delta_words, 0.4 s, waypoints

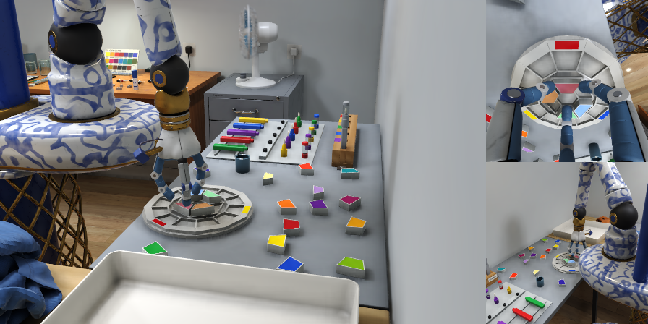R -129 416 932, 5 100 4, -28 -2 96, 43, tips 0 -29 146, 25 14 146, -27 15 147. Base. Camera 1253, 0 35 94, 100 1 0

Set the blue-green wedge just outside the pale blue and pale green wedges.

R right 127 up 14 away 72 tipnear 1 cw 5 tipleft 1 open 4t500497500i502502501m499501500
